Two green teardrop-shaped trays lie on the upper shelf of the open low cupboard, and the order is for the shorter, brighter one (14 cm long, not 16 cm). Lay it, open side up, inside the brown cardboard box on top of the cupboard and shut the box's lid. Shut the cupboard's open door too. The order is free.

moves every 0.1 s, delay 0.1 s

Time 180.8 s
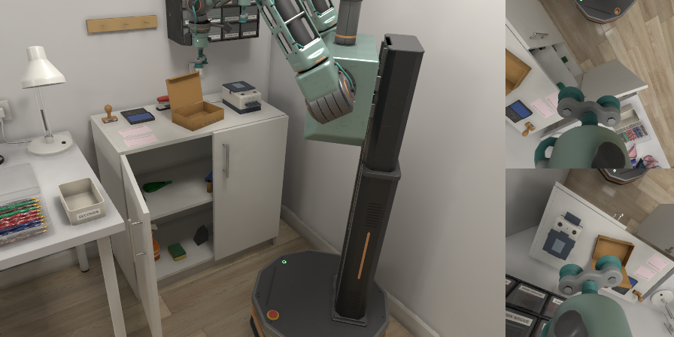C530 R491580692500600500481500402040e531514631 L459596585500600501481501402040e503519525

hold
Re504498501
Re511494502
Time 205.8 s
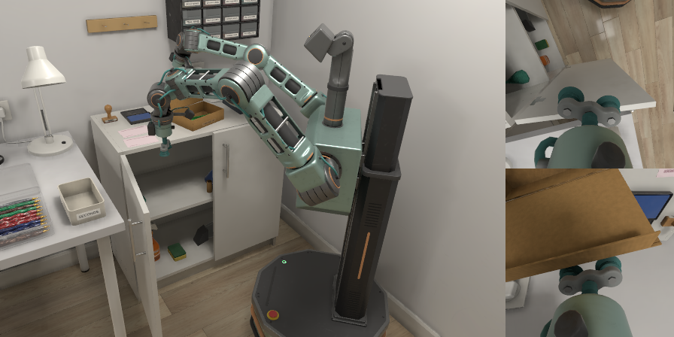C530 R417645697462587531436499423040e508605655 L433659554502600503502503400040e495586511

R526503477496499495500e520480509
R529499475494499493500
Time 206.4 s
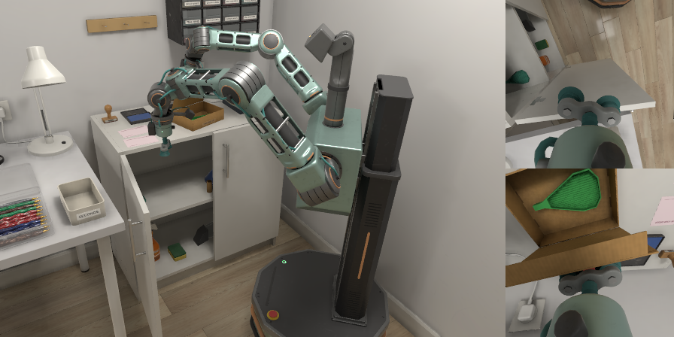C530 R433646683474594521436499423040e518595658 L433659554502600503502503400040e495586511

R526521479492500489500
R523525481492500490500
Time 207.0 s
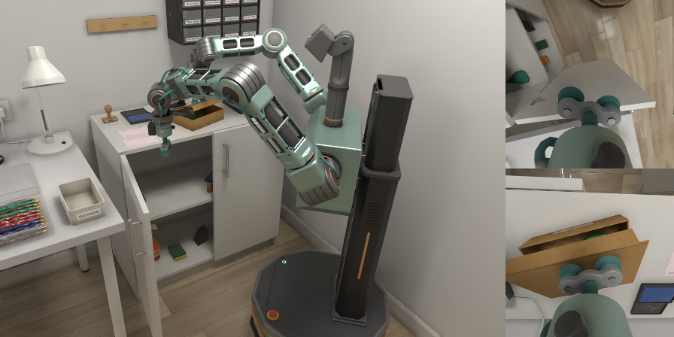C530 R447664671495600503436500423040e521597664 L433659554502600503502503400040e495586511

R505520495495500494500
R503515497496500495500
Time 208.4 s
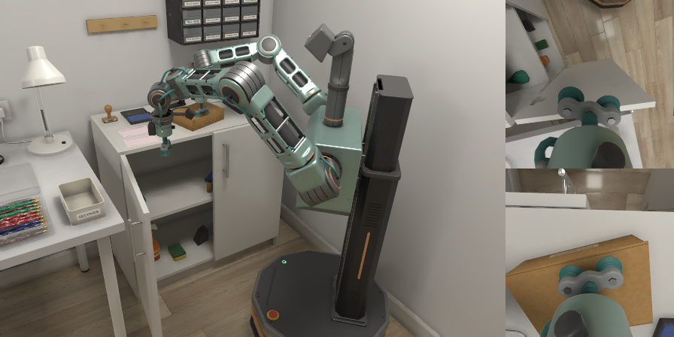C530 R449675670504600497436500423040e517602666 L433659554502600503502503400040e495586511

hold
R500495500 L495500497500498500500
R500489500 L489502494500495500500
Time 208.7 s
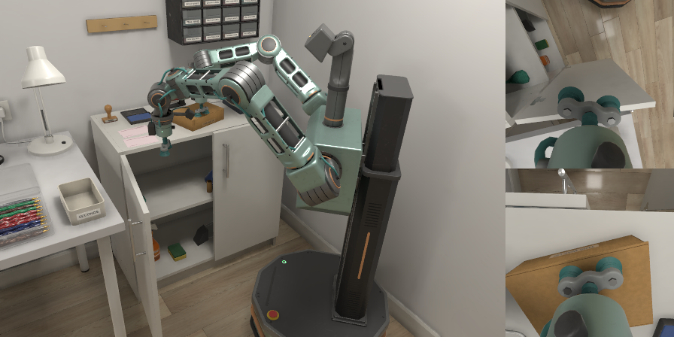C530 R449675670504600497436500423040e517602666 L433659554502600503502503400040e495586511

R500477500 L479506490500491500500
R500466500 L471511486500488500500
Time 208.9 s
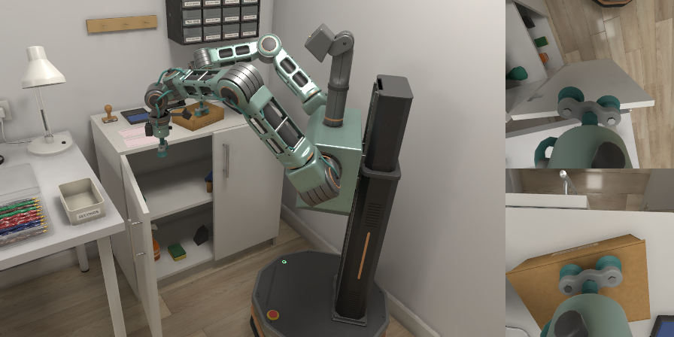C530 R449670670504600496436500423040e517600664 L428660552501600503509503400040e493588511

R499457500 L464518483500487499500
R499456499 L461523481500487499500
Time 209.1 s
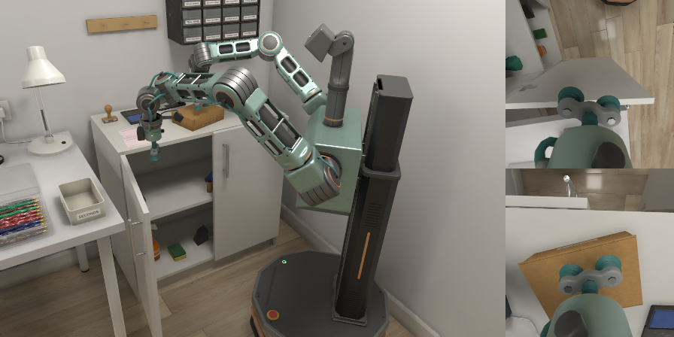C530 R449664670504600496436500423040e518598662 L423662549502600504516503401040e491590512

R499464499 L460525481500486500500
R500475500 L460526481500486500500
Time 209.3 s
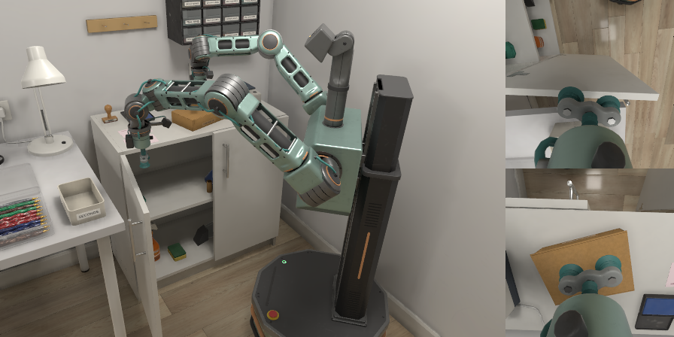C530 R449653670504600497436500423040e518594654 L413669544502600504528503404040e483599515

R501488501 L464526483500488500500
L469528486500490500500
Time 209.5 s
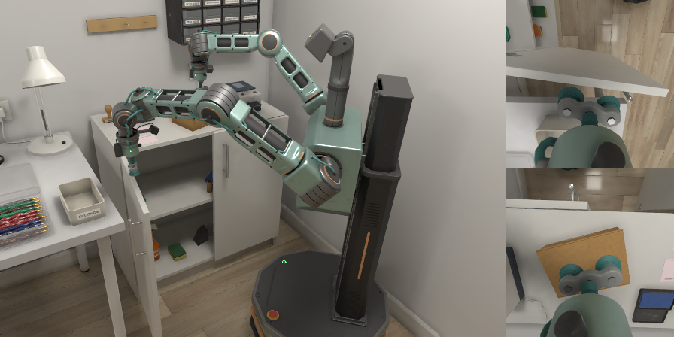C530 R449650670504600497436500423040e517593651 L405674540503600504537503407040e477606516

R500500500 L478530490500493500500
L488531494500496501500
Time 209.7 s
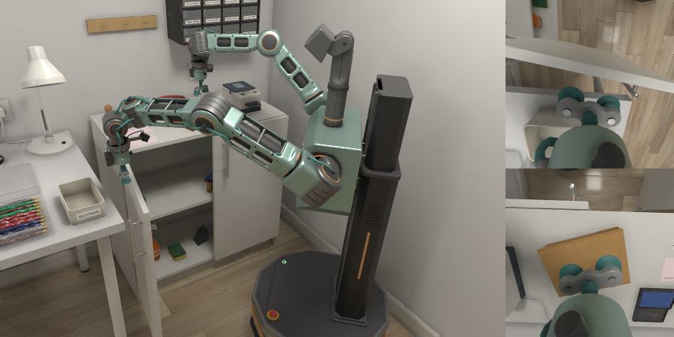C530 R449650670504600497436500423040e517593651 L401679538503600504541503409040e475610517

L495531497500498501500
L499528499
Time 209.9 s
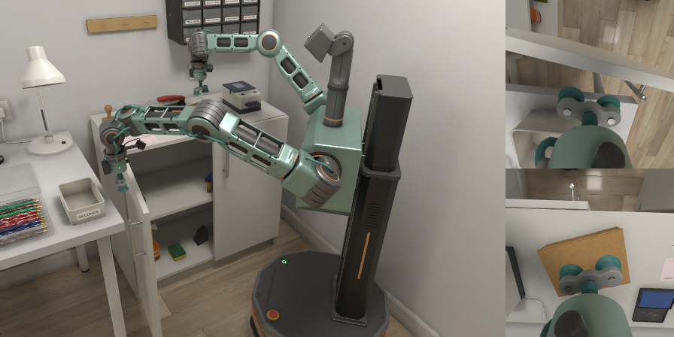C530 R449650670504600497436500423040e517593651 L398687537502600504544503410040e472617516

L500522501
L500514500
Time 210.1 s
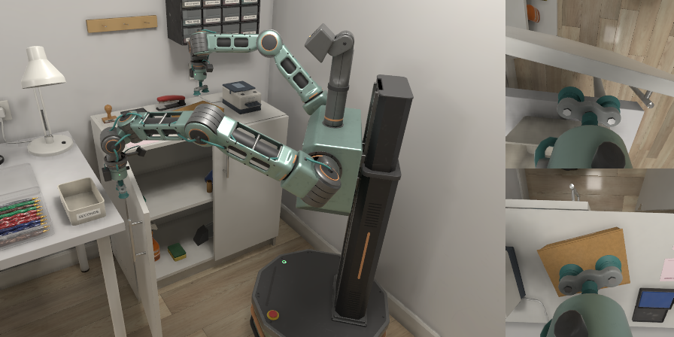C530 R449650670504600497436500423040e517593651 L398692537502600504544503410040e471619516

L500506500
hold
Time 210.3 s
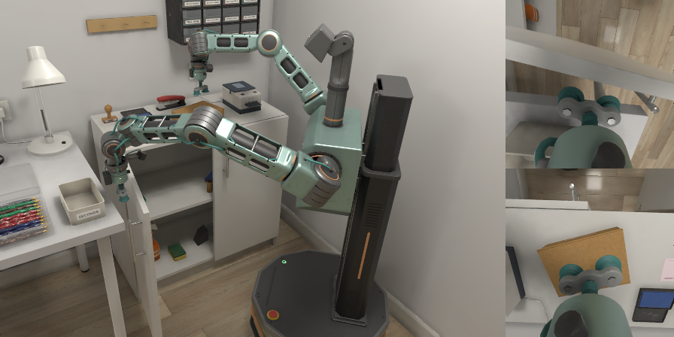C530 R449650670504600497436500423040e517593651 L398694537502600504544503410040e470620515

hold
hold
L508500504500497500500
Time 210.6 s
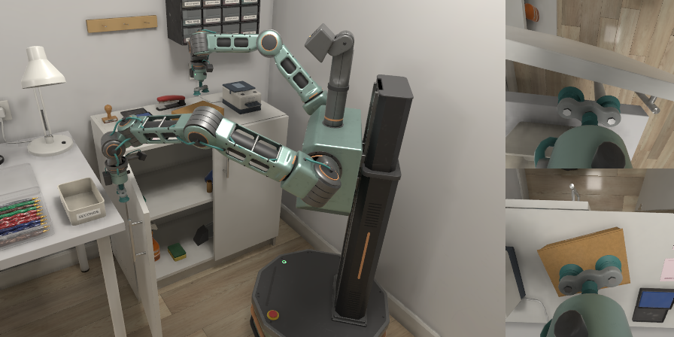C530 R449650670504600497436500423040e517593651 L398694537502600504544503410040e470620515

L517500508501494499500
L529500514501490498500
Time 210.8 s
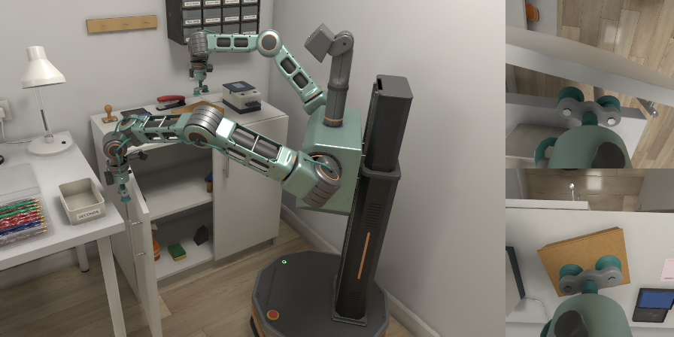C530 R449650670505600497436500423040e517593651 L400694538502600505546503411040e470619515

L538501520502486497500
L541501525503483495500
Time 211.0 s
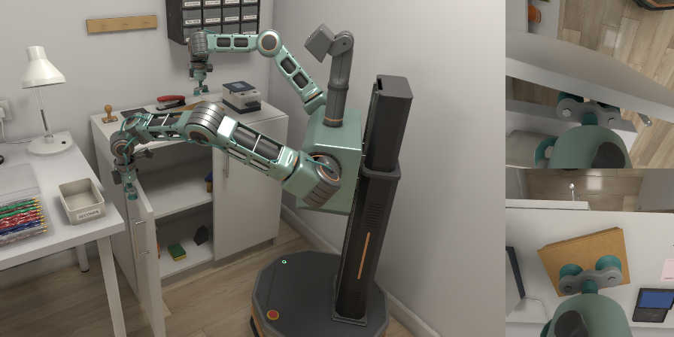C530 R449650670505600497436500423040e517593651 L409694543504600507556503417040e472614510

L538501525504482494500
L533502525505482494500
